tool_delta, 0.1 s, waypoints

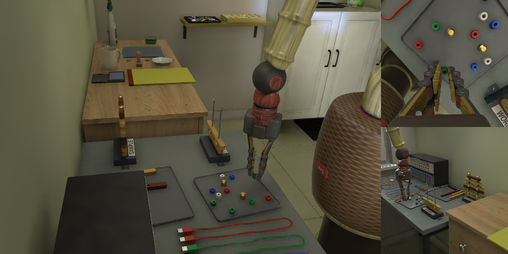R 202 547 792, 0 100 0, -93 0 37, 12. Base. Camera 1384, 1 46 89, 100 -3 0

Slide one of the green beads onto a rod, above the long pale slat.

R494513440501500520488 B500500500
